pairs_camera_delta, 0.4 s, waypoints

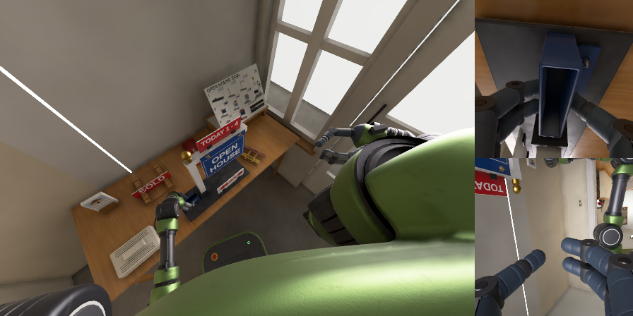R 232 -25 421, -97 22 6, 16 84 -53, 16, tips 0 -17 145, 12 16 146, -12 16 146. L -266 239 870, 27 30 91, -66 -63 41, 23, tips 0 21 145, 12 -19 146, -12 -19 146. Base. Camera 1620, 0 -53 -85

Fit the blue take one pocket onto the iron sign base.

R: position x=+0 y=+0 z=+0 grip=-1 thumb thumb_x=+0 thumb_y=+0 thumb_z=+0 index index_x=+0 index_y=-1 index_z=+0 middle middle_x=+0 middle_y=+0 middle_z=+0 | L: position x=-1 y=+1 z=+0 grip=+1 thumb thumb_x=+0 thumb_y=+2 thumb_z=+0 index index_x=+0 index_y=-2 index_z=+0 middle middle_x=+0 middle_y=-2 middle_z=+0 | base forward=+0 left=+0 turn_left=+0.0
